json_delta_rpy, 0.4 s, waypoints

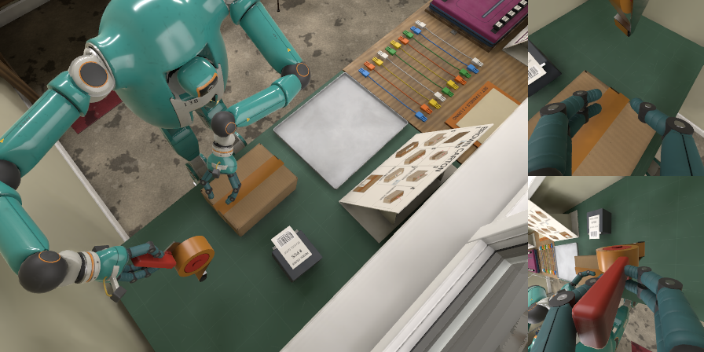R 494 -402 324, 22 54 -81, -1 -83 -55, 18, tips 0 -16 145, 12 18 147, -12 19 147. L 419 -169 156, 38 -52 -76, -81 -59 0, 40, tips 0 29 145, 12 -28 146, -12 -28 147. Base. Camera 760 -270 1096, -29 24 -93, 68 73 -2

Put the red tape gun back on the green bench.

{"right": {"position": {"x": 33.9, "y": -22.4, "z": -1.5}, "rotation": {"roll": -9.3, "pitch": 4.9, "yaw": 3.6}, "grip": 0.03, "thumb": {"thumb_x": 0.0, "thumb_y": 14.4, "thumb_z": -6.0}, "index": {"index_x": 0.0, "index_y": -18.6, "index_z": -7.7}, "middle": {"middle_x": 0.0, "middle_y": -20.6, "middle_z": -8.0}}, "left": {"position": {"x": 0.1, "y": -0.1, "z": 0.0}, "thumb": {"thumb_x": 0.0, "thumb_y": 0.3, "thumb_z": -0.3}, "index": {"index_x": 0.0, "index_y": -0.3, "index_z": 0.1}, "middle": {"middle_x": 0.0, "middle_y": -0.1, "middle_z": -0.1}}, "base": {"forward": 0.0, "left": -0.1, "turn_left": 0.0}}
